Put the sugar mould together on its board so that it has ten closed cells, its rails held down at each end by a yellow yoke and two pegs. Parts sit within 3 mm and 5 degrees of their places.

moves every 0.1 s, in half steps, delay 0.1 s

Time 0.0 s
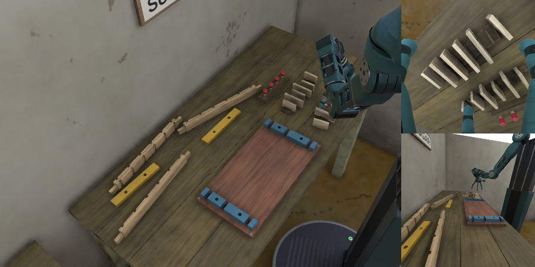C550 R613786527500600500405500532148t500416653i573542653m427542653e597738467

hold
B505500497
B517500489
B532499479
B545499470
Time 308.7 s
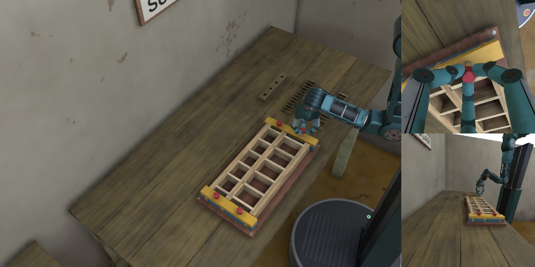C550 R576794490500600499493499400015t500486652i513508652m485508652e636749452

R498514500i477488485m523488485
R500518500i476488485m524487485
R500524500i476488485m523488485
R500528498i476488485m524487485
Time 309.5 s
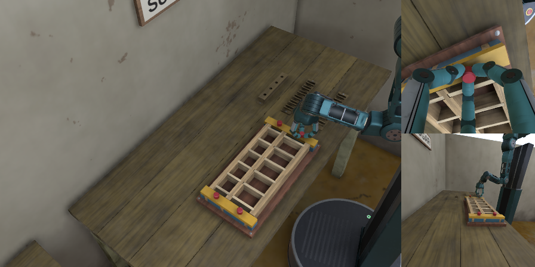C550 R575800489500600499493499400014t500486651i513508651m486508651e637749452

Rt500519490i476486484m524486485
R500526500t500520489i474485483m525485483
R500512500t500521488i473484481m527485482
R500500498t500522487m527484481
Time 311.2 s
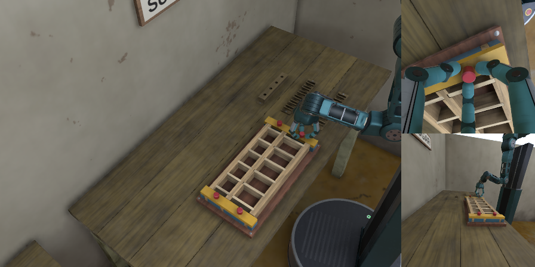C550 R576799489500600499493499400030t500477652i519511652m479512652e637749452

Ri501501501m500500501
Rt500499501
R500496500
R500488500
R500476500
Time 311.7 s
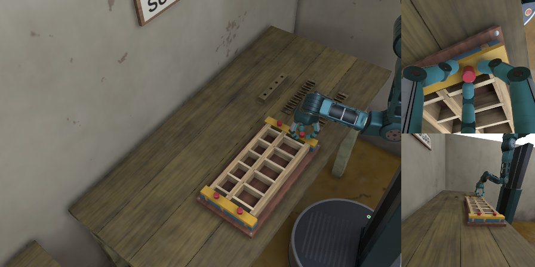C550 R576798489500600499493499400033t500475653i521512653m479512653e637749452

R500454500
R500436500
R500432500
R500440500
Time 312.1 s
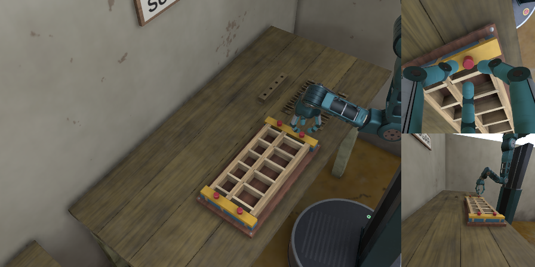C550 R576788489500600499493499400033t500475653i521512653m479512653e635749453

R500456500
R500474500
R500488500
hold
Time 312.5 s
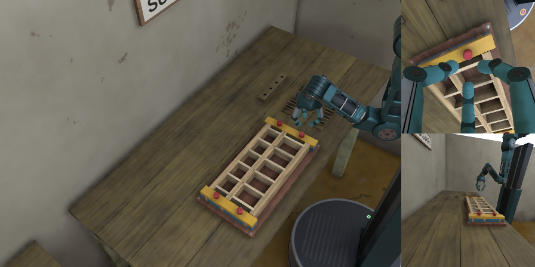C550 R576779489500600499493499400033t500475653i521512653m479512653e632749454

hold
hold
hold
hold
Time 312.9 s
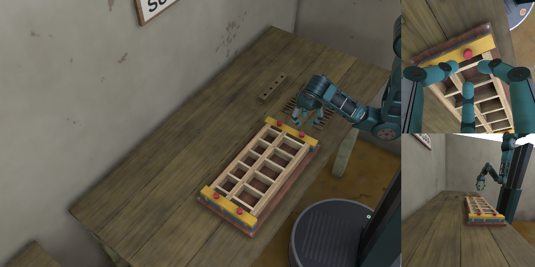C550 R576779489500600499493499400033t500475653i521512653m479512653e631750454

hold
hold
hold
hold
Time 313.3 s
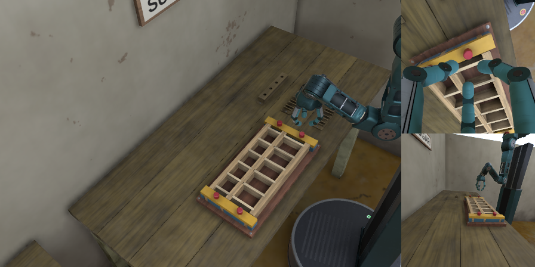C550 R576779489500600499493499400033t500475653i521512653m479512653e631750454

done
